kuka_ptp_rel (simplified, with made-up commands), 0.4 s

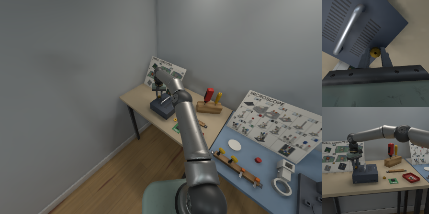R joints 2 73 35 34 -34 79 -158, 761 97 99, 0 0 -100, 9 100 0, 25. Torso joints 588. Head -5 46. Camera 13 143 740, 69 -6 -72, -8 -100 0

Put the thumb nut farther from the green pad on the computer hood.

PTP_REL {A1 0.18, A2 0.12, A3 -0.10, A4 0.70, A5 -0.03, A6 -0.72, A7 0.19}
GRIP(0.3)
